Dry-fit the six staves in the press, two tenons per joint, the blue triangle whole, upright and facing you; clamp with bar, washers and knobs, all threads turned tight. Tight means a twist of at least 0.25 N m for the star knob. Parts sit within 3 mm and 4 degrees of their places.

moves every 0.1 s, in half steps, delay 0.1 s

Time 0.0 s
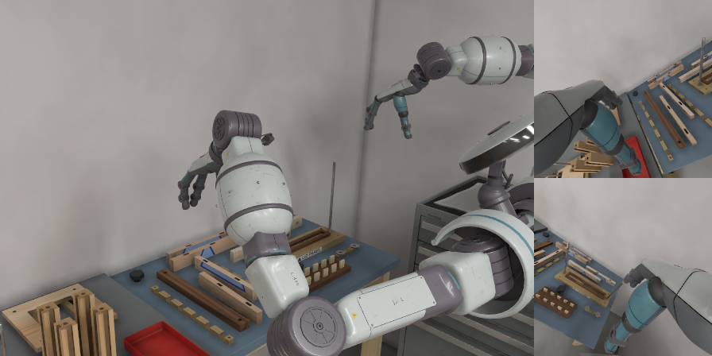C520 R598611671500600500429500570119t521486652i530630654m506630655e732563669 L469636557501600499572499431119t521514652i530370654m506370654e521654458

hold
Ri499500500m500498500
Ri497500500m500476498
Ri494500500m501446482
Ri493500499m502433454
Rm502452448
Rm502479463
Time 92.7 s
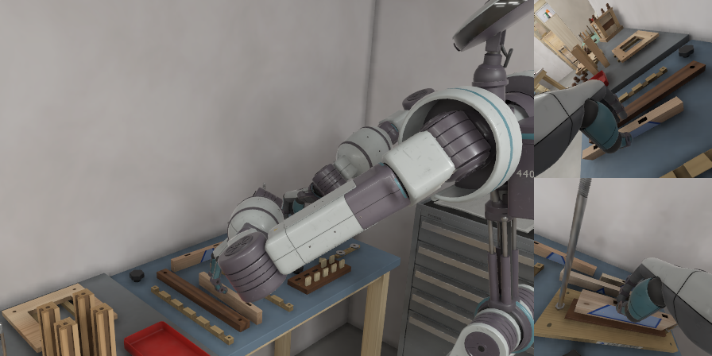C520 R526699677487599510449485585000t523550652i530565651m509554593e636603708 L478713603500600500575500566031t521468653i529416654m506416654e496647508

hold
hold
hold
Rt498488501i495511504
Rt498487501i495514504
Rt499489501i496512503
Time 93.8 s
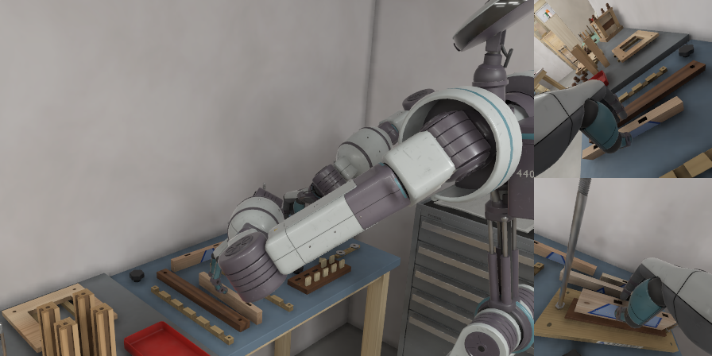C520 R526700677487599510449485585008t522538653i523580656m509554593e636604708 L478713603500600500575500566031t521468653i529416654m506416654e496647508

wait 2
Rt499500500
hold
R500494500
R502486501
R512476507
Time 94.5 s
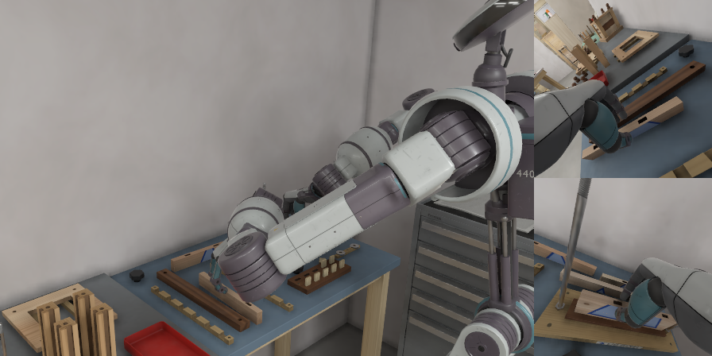C520 R526699677487599510449485585008t521538653i523578655m509554593e636603708 L478713603500600500575500566031t521468653i529416654m506416654e496647508

R530472513500500497500e530474513
R555472524496502495500e552468517
R579478534495502494500e579470522
R596488535495502494500e594476521
R605496526493502492500e600480517
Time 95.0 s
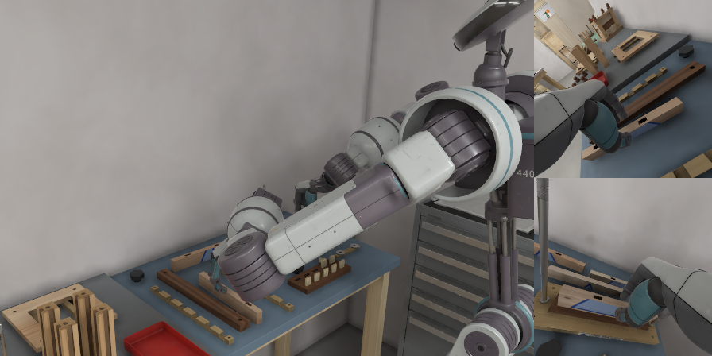C520 R539692683491599508450489586008t521538653i523578655m509554593e647597712 L478713603500600500575500566031t521468653i529416654m506416654e496647508

R606494515493502492500e599480512
R607494500493502492500e595484506
R606496492493502492500e592488501
R603496490493504492500e590488497
R586496492495502494500e575490494
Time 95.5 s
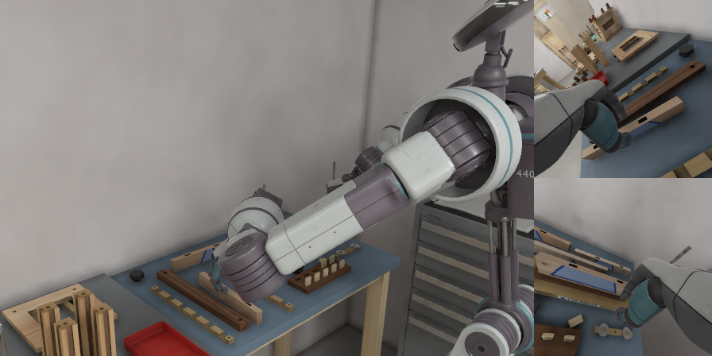C520 R568691685496600502451496587008t521538653i523578655m509554593e673593715 L478713603500600500575500566031t521468653i529416654m506416654e496647508

R562498494496502495500
R535500496496500495500
R513500500
hold
hold
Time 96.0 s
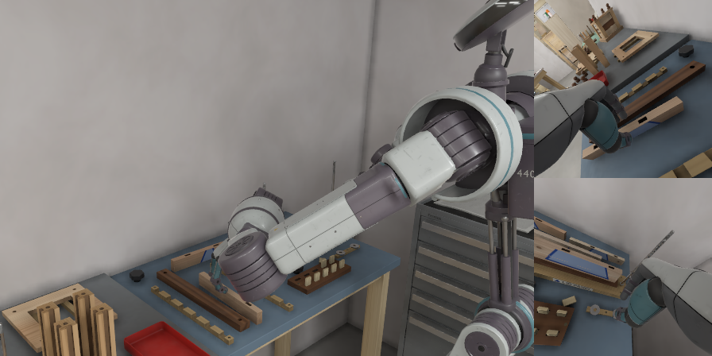C520 R579691684500600499451500587008t521538653i523578655m509554593e686591714 L478713603500600500575500566031t521468653i529416654m506416654e496647508

hold
R491506488502500501500
R478514473
R459524454503498502500e426526505
R443530440506496505500e402534501
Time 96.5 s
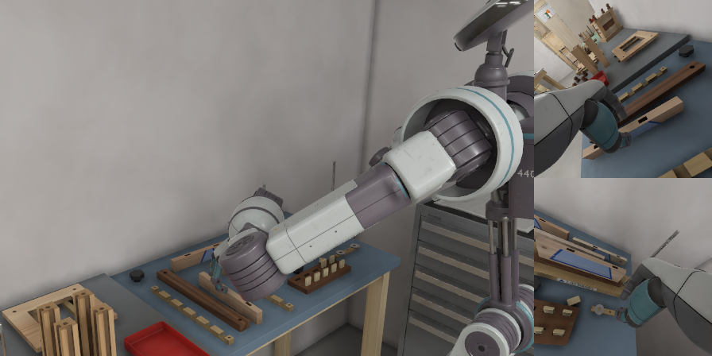C520 R577693680499600500451500587008t521538653i523578655m509554593e682593714 L479713603500600500575500566031t521468653i529416654m506416654e496647508

R434538425506496505500e384546495
R430540423506496505500e380554487
R433544422506496505500e386558479
R438544429506496505500e398558473
R451546446e420550473
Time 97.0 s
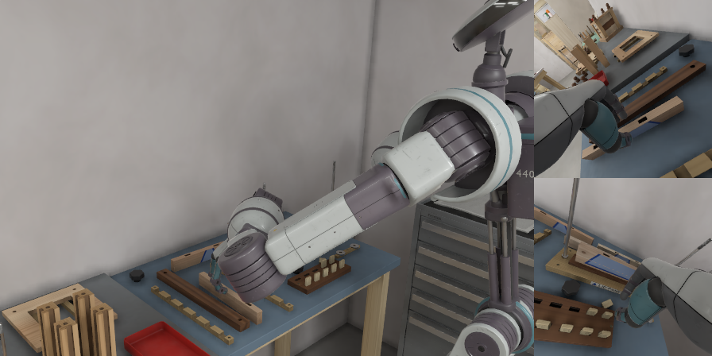C520 R559703661495600506448492585008t521538653i523578655m509554593e654605712 L478713603500600500575500566031t521468653i529416654m506416654e496647508

R469556462503498502500e445548476
R486558482e470540483
R496554495500500503500e490532487
R502540501e499522492
R502524501
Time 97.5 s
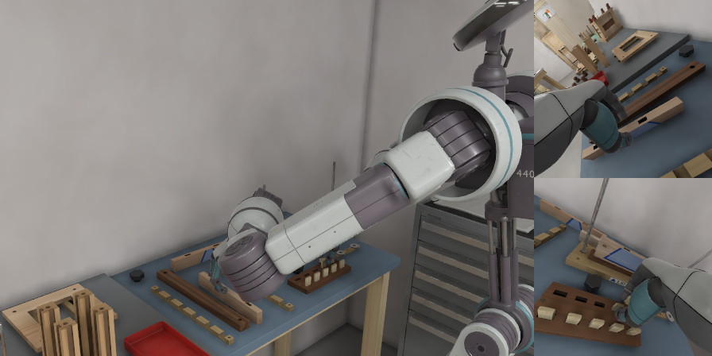C520 R553717654493599508448490585008t521538653i523578655m509554593e641617706 L478713603500600500575500566031t521468653i529416654m506416654e496647508

R500512500
hold
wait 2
Rt500501500
Rt500504500i500497500
hold
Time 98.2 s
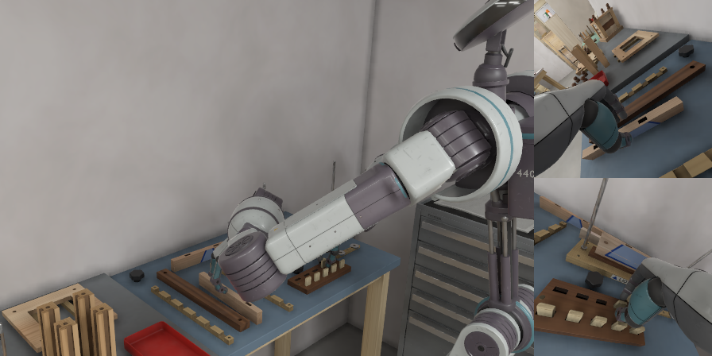C520 R553719654493599508448490585007t521539653i523578655m509554593e641618705 L478713603500600500575500566031t521468653i529416654m506416654e496647508

Rt500504500i500496500
Rt500504500i500496500
Ri500496500
Rt500503500i500496500
Rt500503500i500496500
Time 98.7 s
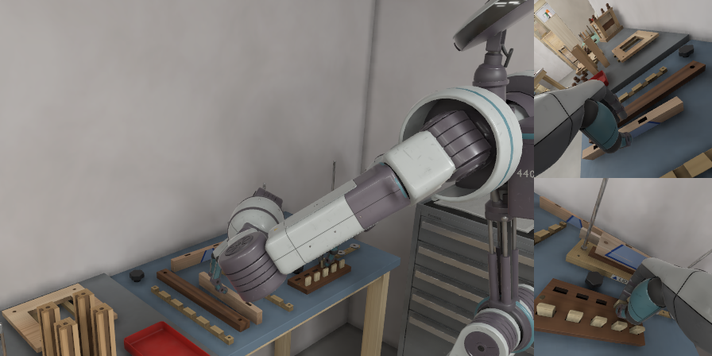C520 R553719654493599508448490585000t521544653i524572655m509554593e641618705 L478713603500600500575500566031t521468653i529416654m506416654e496647508

Rt500504500i501496500
Rt501506498i501493498m500500499
Rt503521492i504479491m500500497
Rt505535483i507466482m500499496
Rt505538481i507464480m500500496
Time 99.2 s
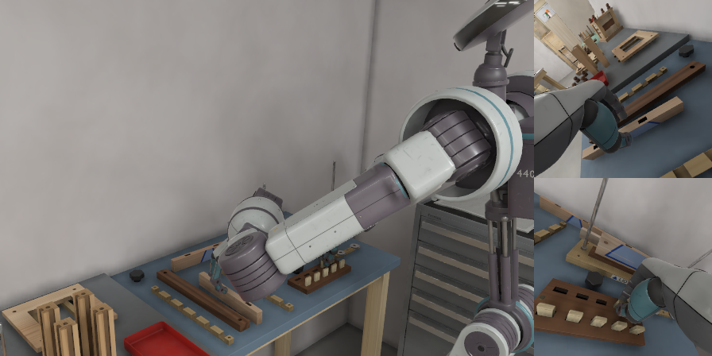C520 R553719654493599508448490585000t521547653i525569654m509554591e641618705 L478713603500600500575500566031t521468653i529416654m506416654e496647508

R500492500t505538481i507463480m500500496
R500482500t506537482m500500496
R500464503m500500496
R500450507m500500496e508466513
R498440526e518452519
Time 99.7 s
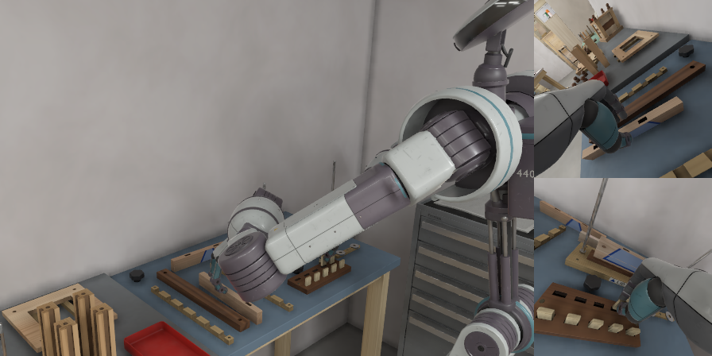C520 R553714654493599507448490585000t521548652i525569654m509554585e642617706 L478713603500600500575500566031t521468653i529416654m506416654e496647508

R498440546m500500496e532446521
R497446570e548444523
R498452586e558446523
R498456596m500501498e563448520
R497458598e561450516
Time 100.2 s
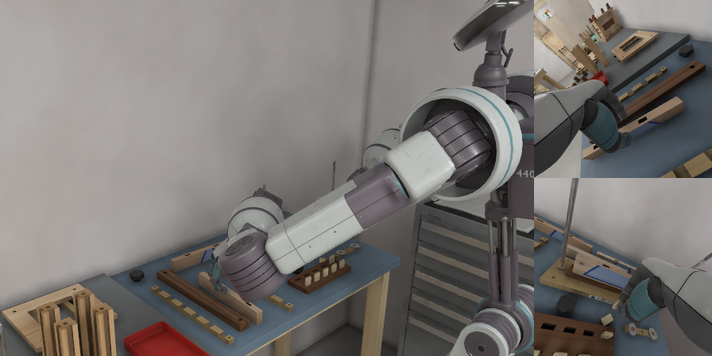C520 R553699671493599507448490585000t521548652i525569654m509554580e651603711 L478713603500600500575500566031t521468653i529416654m506416654e496647508

R496458599e559454512
R496466595e553462510
R498476593e545470506
R496484585499498502500e538476503
R498492566
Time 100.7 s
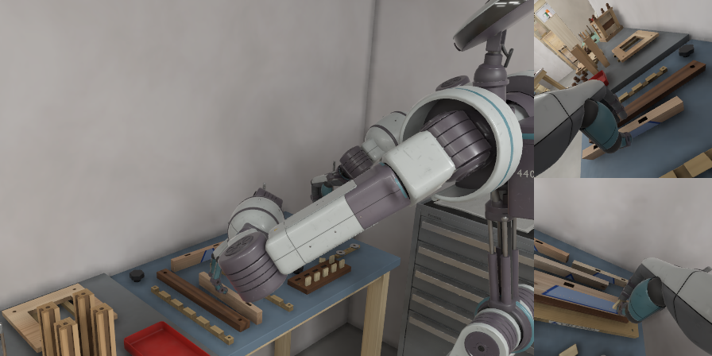C520 R552691696493600507448490585000t521548652i525569654m509555579e665593714 L478713603500600500575500566031t521468653i529416654m506416654e496647508

R499498544
R499500522t507537482m500501500
hold
hold
hold
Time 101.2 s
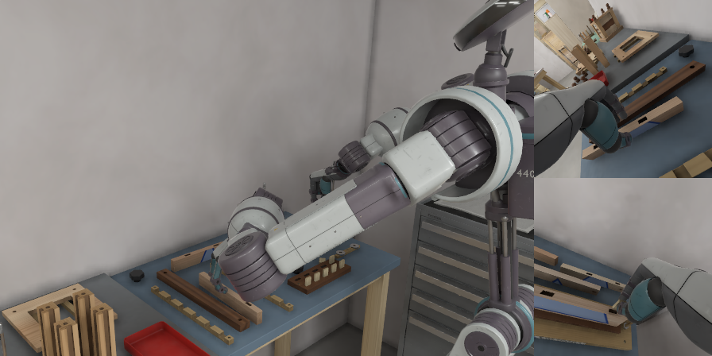C520 R551690704492600507447490584000t521548652i525569654m509556579e669591715 L478713603500600500575500566031t521468653i529416654m506416654e496647508

R501512496504502501500
R502522494507502500500
R501520496506500502500
hold
hold
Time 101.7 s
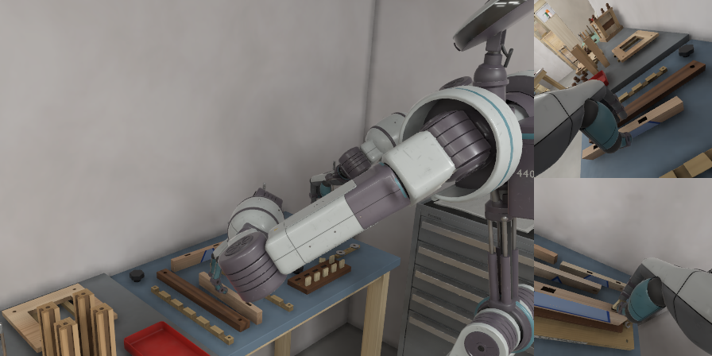C520 R551693703491599510448487584000t521548652i525569654m509556579e668593714 L478713603500600500575500566031t521468653i529416654m506416654e496647508

hold
R502504501
R500506503
R500508503
R500508500t508537481
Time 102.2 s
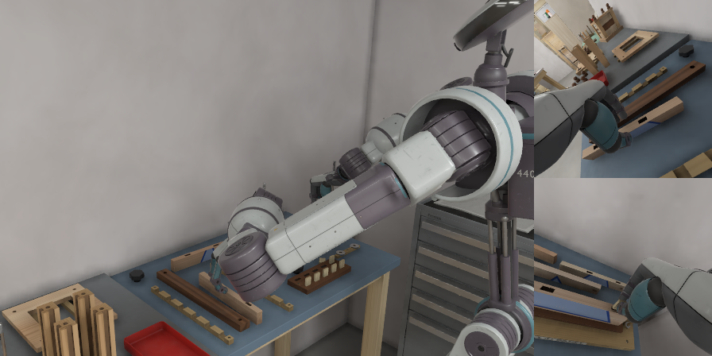C520 R551694703491599510448487584000t521548652i525569654m509556579e668594714 L478713603500600500575500566031t521468653i529416654m506416654e496647508

R500508500
R500508500
R500510500e493498500
R502512501e493500500
hold
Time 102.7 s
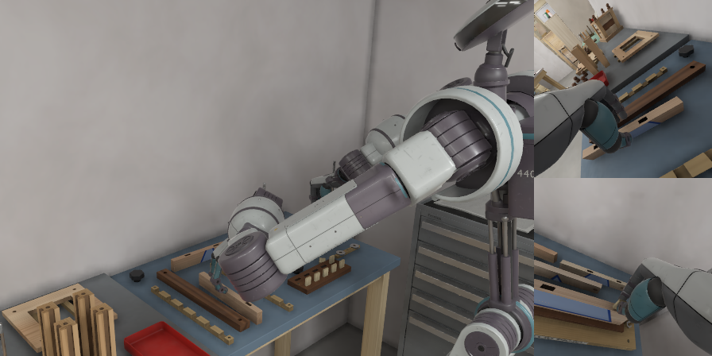C520 R551696703491599510448487584000t521548652i525569654m509556579e667594714 L478713603500600500575500566031t521468653i529416654m506416654e496647508

R502508501
hold
hold
R502512501
R502518501
R500520500
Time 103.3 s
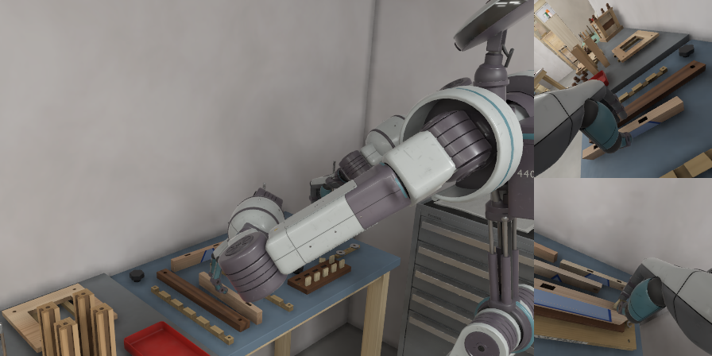C520 R551696703491599510448486584000t521548652i525569654m509556579e667594714 L478713603500600500575500566031t521468653i529416654m506416654e496647508

R502522501
R500524503
R500522503
R500520503
R503518502t509536483i507463480
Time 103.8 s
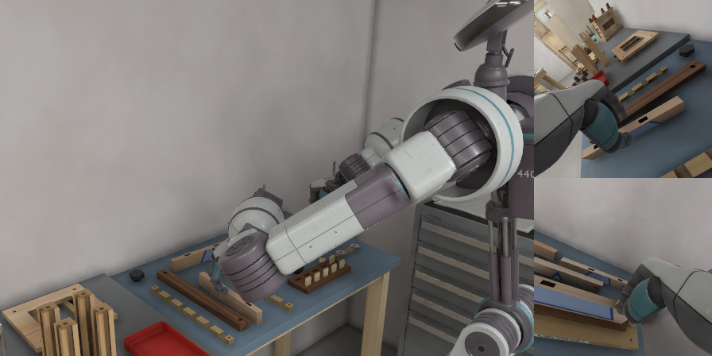C520 R551699703491599510448486584000t521549652i525569655m509556579e666596714 L478713603500600500575500566031t521468653i529416654m506416654e496647508

R503516502
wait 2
R500514503t504519493i503480492
R500510503t500501500i500499500
R503506502t500499500i500501500
R503500502
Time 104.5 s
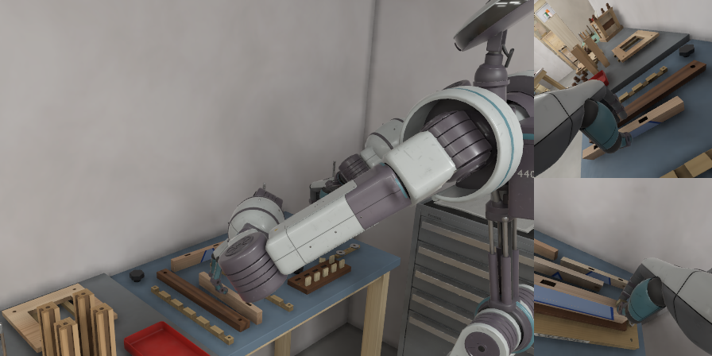C520 R551699703491599510448487584000t521548652i524571655m509556579e667597714 L478713602500600500575500566031t521468653i529416654m506416654e496647508

R502484501t500499499i500499499
R502468494t500499500i500500499e500478503
R505460474t501496500i500504500m500500501
R510468447498500499500t501493501i499507500m500501504
R516490422i499505500m500499508
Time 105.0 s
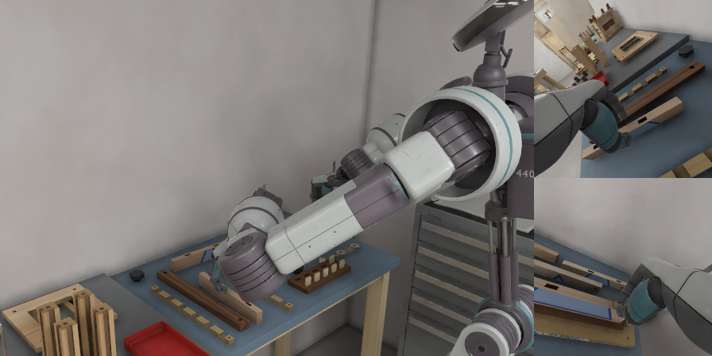C520 R552693700491599510448487584000t521544652i525574655m509556579e668593715 L478713603500600500575500566031t521468653i529416654m506416654e496647508

R519516404497500498500m500496507e472520497
R521538398m500499507e459532494
R520546400t500499500m499500506e454542491
R522552401498500499500e454552488
R520554407497500498500e455554486
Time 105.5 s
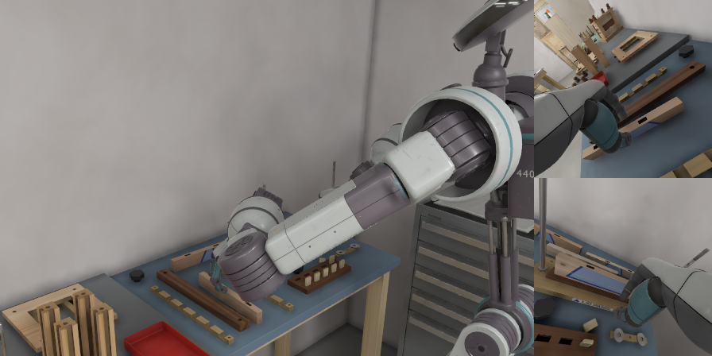C520 R558699675492599509448488584006t522539653i524578654m508554591e661600713 L478713603500600500575500566031t521468653i529416654m506416654e496647508

R516556429m500500502e462552484
R509558452e472548484
R505560476e482540487
R504558491e488534489
R501542498
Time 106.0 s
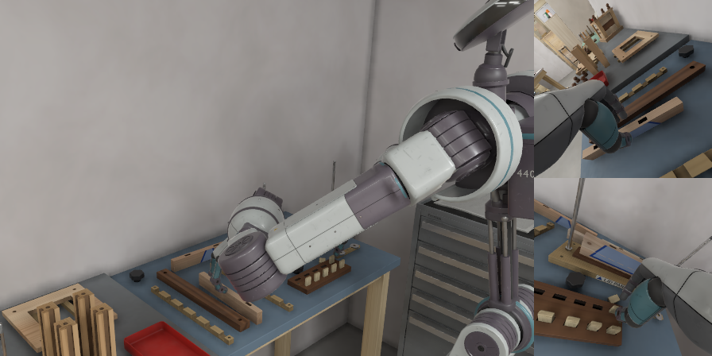C520 R561714661493599508448490585007t522539653i524578654m508554593e652612710 L478713603500600500575500566031t521468653i529416654m506416654e496647508

R500526500
R500512500
R500504500
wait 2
Rt500502500i500498500
Rt500503501i500497501
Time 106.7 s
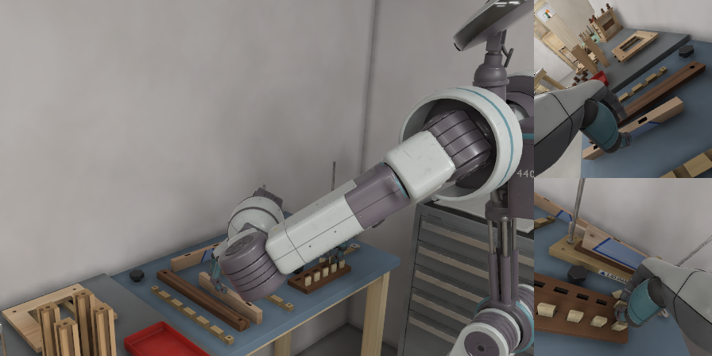C520 R561719661493599507448490585007t522539653i524578654m508554593e651616708 L478713603500600500575500566031t521468653i529416654m506416654e496647508

Rt500503500
Rt500504500i501496500
Rt500505500i501493500
hold
Rt500504500i501494500
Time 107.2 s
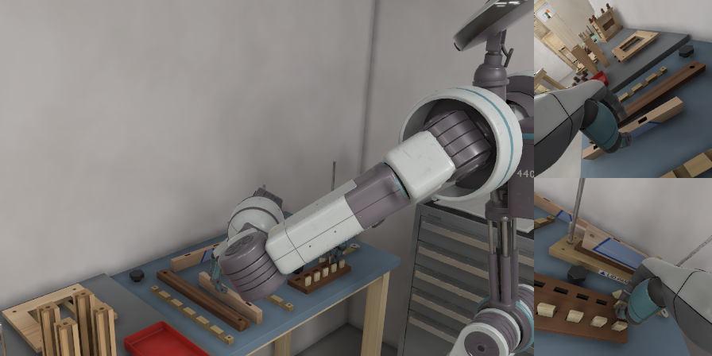C520 R561719661493599507448490585000t522544653i524572655m508554593e651616708 L478713603500600500575500566031t521468653i529416654m506416654e496647508

Rt500506498i501492497m500500499
Rt502521491i504477490m500500497
Rt505535483i507465481m500499496
R500496500t506539481i508462479m500500496
R500490500m500500496
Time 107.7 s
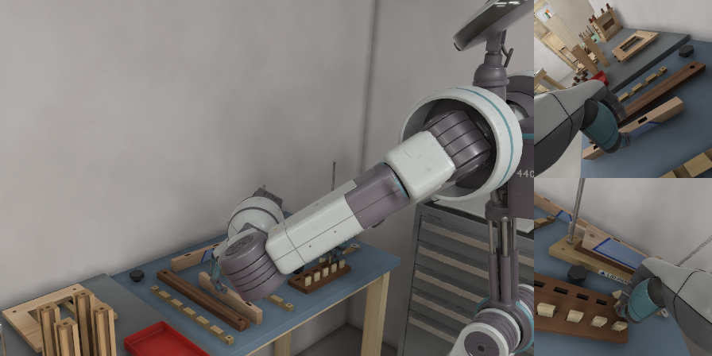C520 R561719661493599507448490585000t521546652i525568655m508554590e652616708 L478713603500600500575500566031t521468653i529416654m506416654e496647508

R499474502m500500496
R496456502m500500496e501472508
R484442508m500500496e494460511
R466436515e488458509
R445438524m501500496e478460506
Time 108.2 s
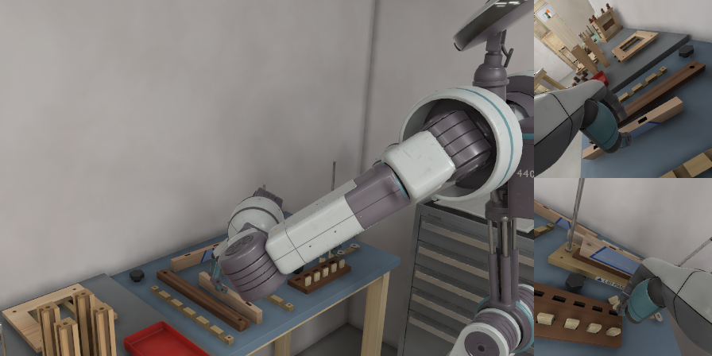C520 R559710662492599508448489585000t521547652i525568655m508554584e652611710 L478713603500600500575500566031t521468653i529416654m506416654e496647508

R426440532e468460503
R417448538e463462500
R413450540m500501498e460464497
R416456539e458470496
R420470537e459480494
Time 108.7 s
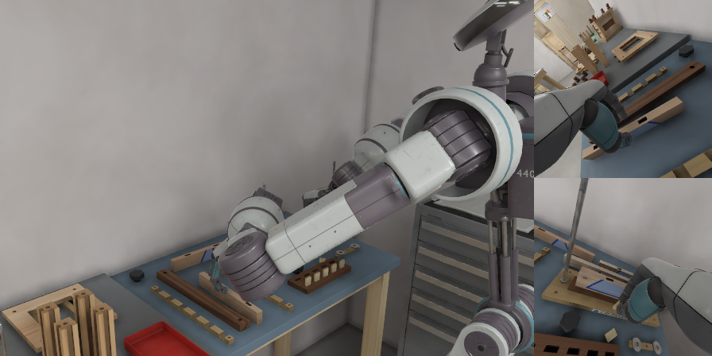C520 R541695670493599507448490585000t521547652i525568655m509554580e643601710 L478712603500600500575500566031t521468653i529416654m506416654e496647508

R430482533499500502500e465488494
R448490523
R470498513
hold
hold
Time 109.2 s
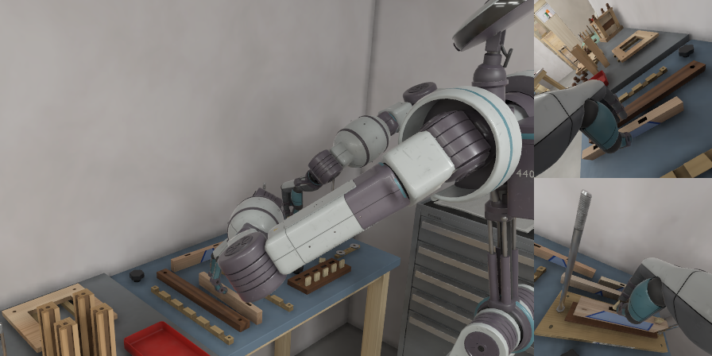C520 R525691677493600507448491585000t521547652i525568655m509555579e635598709 L478713603500600500575500566031t521468653i529416654m506416654e496647508

hold
hold
R498510499503498502500
R498516496506498502500
R500514497
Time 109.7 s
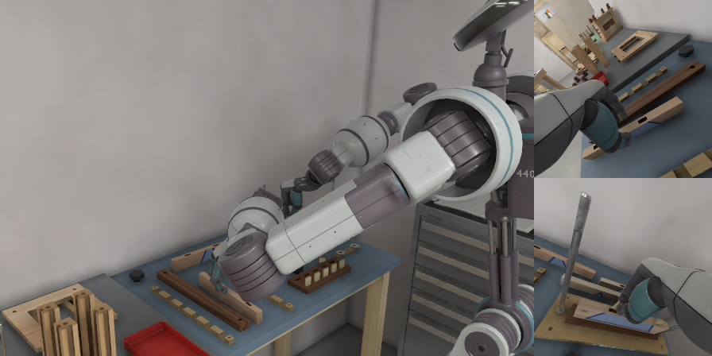C520 R524691677492599508447489584000t521547652i525568655m509555579e635598709 L478713603500600500575500566031t521468653i529416654m506416654e496647508

R498504499
hold
hold
R500504500500498500500
R500508500
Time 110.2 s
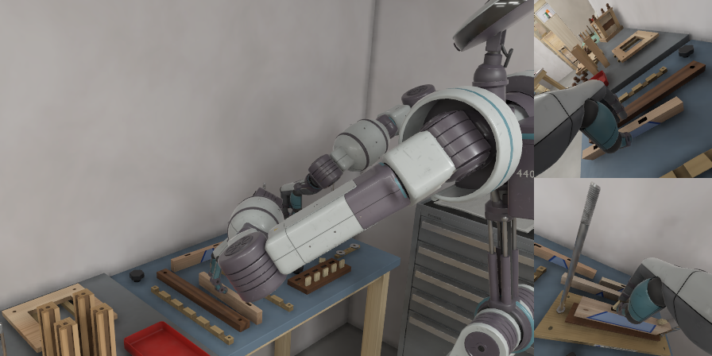C520 R524693677492599509447488584000t521547652i525568655m509555579e634600708 L478713603500600500575500566031t521468653i529416654m506416654e496647508

R500510500
R501508498
R500508500
R500508500
R500510500
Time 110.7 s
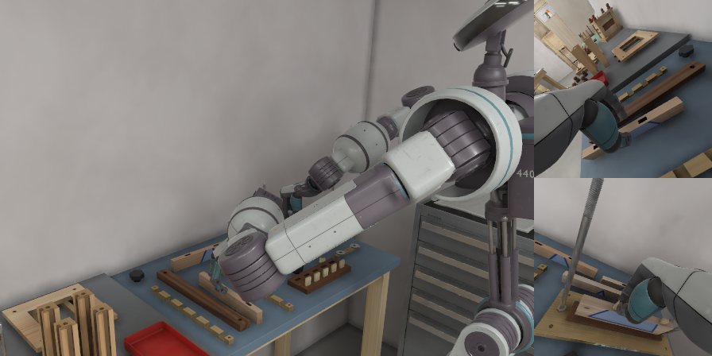C520 R524695677491599509446488583000t521547652i525568655m509555579e634601708 L478713603500600500575500566031t521468653i529416654m506416654e496647508

R501510498e498500499
R501510498e497498500
hold
R500506500t508538482m500501500
hold
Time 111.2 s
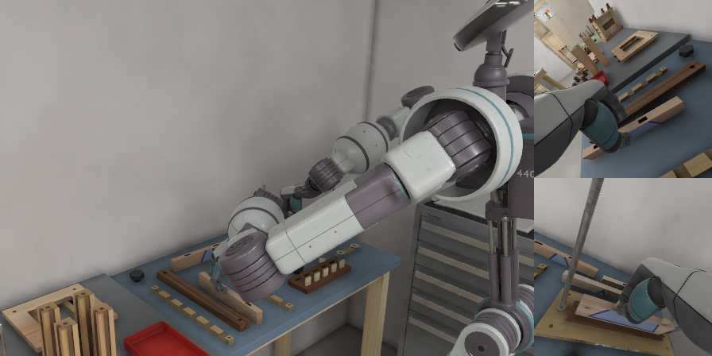C520 R524696677491599509446487583000t521547652i525568655m509555579e634601708 L478713603500600500575500566031t521468653i529416654m506416654e496647508

hold
R500512500
R500516500
R501520498
R500522500
R502520501
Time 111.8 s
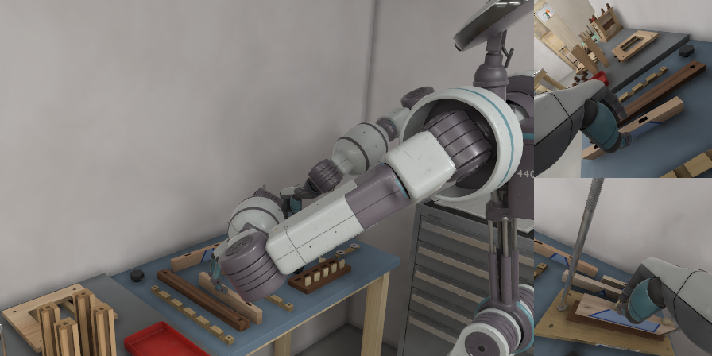C520 R524697677491599509446487583000t520547652i525568655m509556579e634602708 L478713603500600500575500566031t521468653i529416654m506416654e496647508

R502514501
R503512500
R503512500
R502512501
R502512501t512537482i508463480
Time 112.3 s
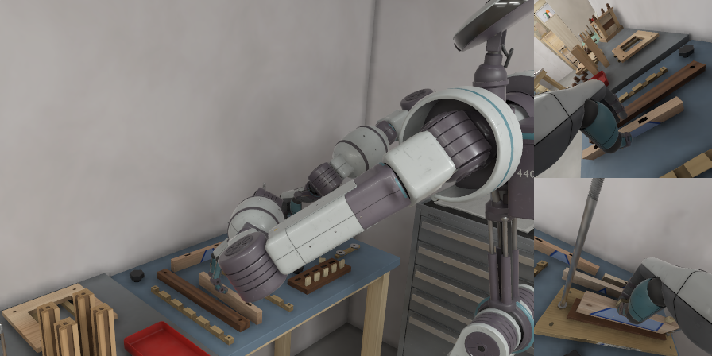C520 R524699677491599509446487583000t519548652i525568655m509556579e634603707 L478713603500600500575500566031t521468653i529416654m506416654e496647508

hold
hold
R503508500t509529488i506471486
R503506500t503510497i502490497
R502504501t500499500i500501500
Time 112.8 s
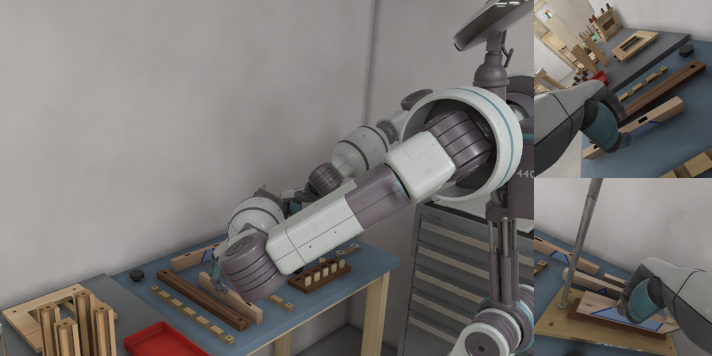C520 R524699677491599509446487583000t519547652i525568655m509556579e634604707 L478713603500600500575500566031t521468653i529416654m506416654e496647508

R502500501
R502488501t500499500e500488503
R500474500i500500499e502478504
R500464500t501498499i500502499e505476504
R500464500t501495500i499506500m500499503e505478504
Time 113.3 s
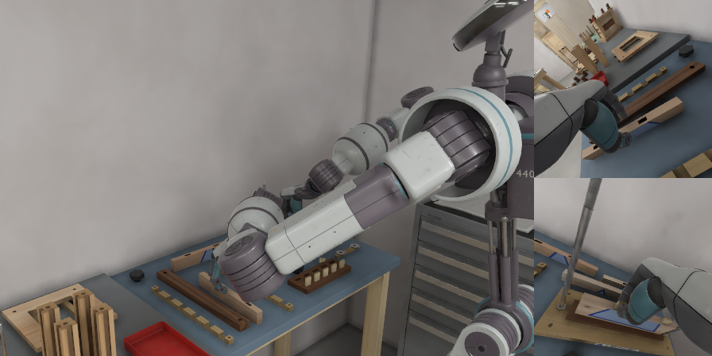C520 R524696677491599509446487583000t519545652i525570655m509556579e634602708 L478713603500600500575500566031t521468653i529416654m506416654e496647508

R501480498t502494500i499507500m500499504
Rt502497501i499504500m500499509
Ri500501500m500500505
Rt501500501
R500500500t501507501i504496501m499500505
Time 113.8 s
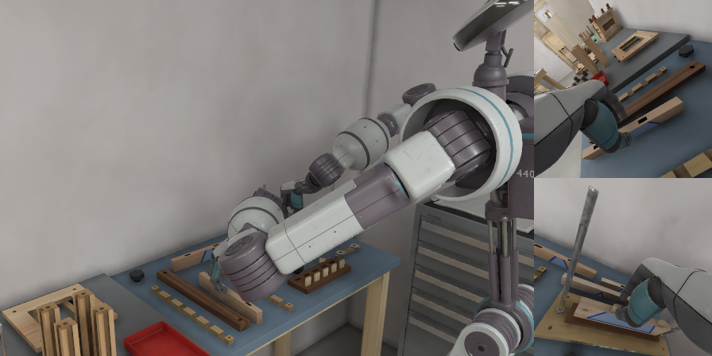C520 R524692677491599509446488583005t521540653i524576654m509555587e635599708 L478713603500600500575500566031t521468653i529416654m506416654e496647508

Rt503517497i506481493
hold
hold
hold
Rt501507498
hold
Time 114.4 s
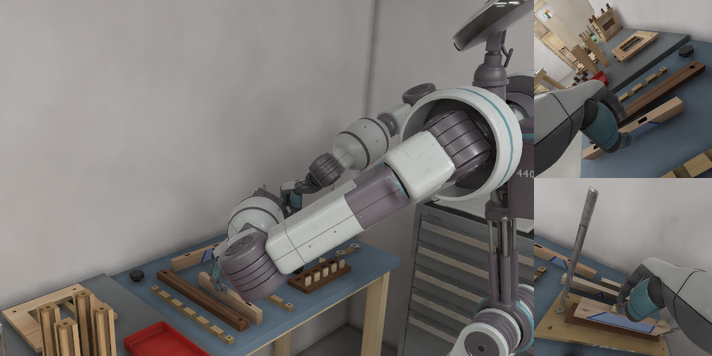C520 R524692677491599509446488583000t523551652i530565651m508555591e635599708 L478713603500600500575500566031t521468653i529416654m506416654e496647508

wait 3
R503506502
R505512504
R505518504
R503520502
R502522501
R502528501i499488495
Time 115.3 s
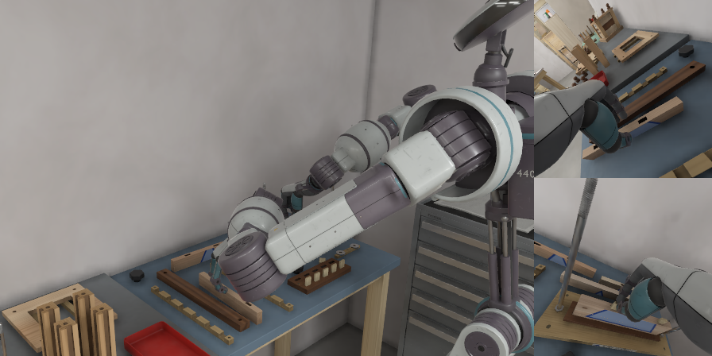C520 R525694678491599509446487583000t523550652i530564651m508555591e635600708 L478713603500600500575500566031t521468653i529416654m506416654e496647508

R502532501t502510497i499482491
R502534501t503516495i499479489e494512498
R502528501t504522491i500478487
Rt508528488
Rt508532485
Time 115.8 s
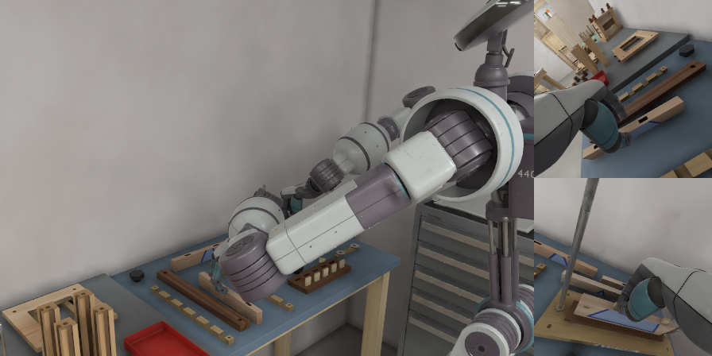C520 R525696678490599510446487583000t521551652i527564651m508555591e635601708 L479713602500600500575500566031t521468653i529416654m506416654e496647508

Rt509534484i498478487
L495502504
L496512502
L497524500
L497530500
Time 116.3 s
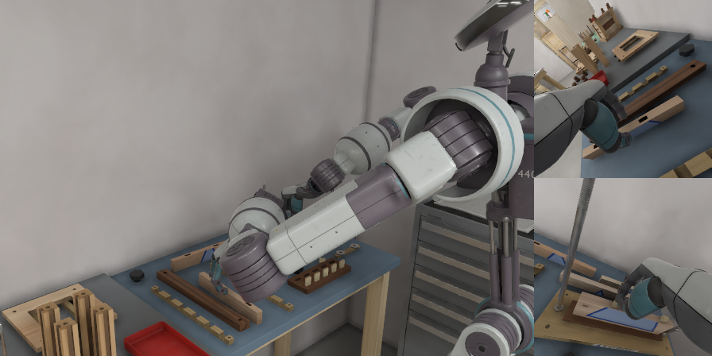C520 R525696678490599510447486584000t523557651i534566651m508555591e635601708 L479714602500600500575500566031t521468653i529416654m506416654e496648508

Rt501500499i495484493 L496530502
Ri495481492 L496520502
Ri496481491
Rt507510497i501479489
Rt508515496i499478487
